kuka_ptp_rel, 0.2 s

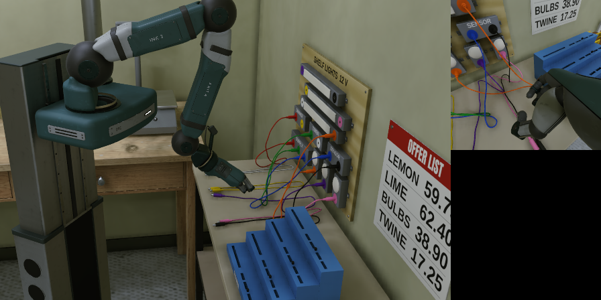R joints -34 63 137 -65 67, 373 257 137, 3 69 -72, 95 -25 -20, 19, tips 16 23 106, 17 71 108, 7 43 74. Torso joints 901. Base. Camera 879 -1002 854, -37 83 -41, 91 41 2

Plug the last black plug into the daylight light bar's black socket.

PTP_REL {A1 0.11, A2 11.09, A3 -1.80, A4 -12.94, A5 -7.76}
GRIP(18.9)
